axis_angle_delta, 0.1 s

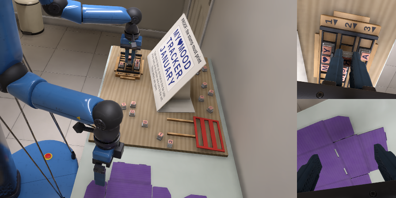R 300 -420 127, 0 0 -100, 50 87 0, 94. L 529 175 87, 0 0 -100, -94 34 0, 17. Base. Camera 198 -880 839, 30 68 -67, 95 -30 12

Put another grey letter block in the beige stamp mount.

right position: 0.0 0.0 0.0
left position: 0.0 0.0 -0.3; rotation: -0.53 0.58 0.62 0.1; gripper: 0.0
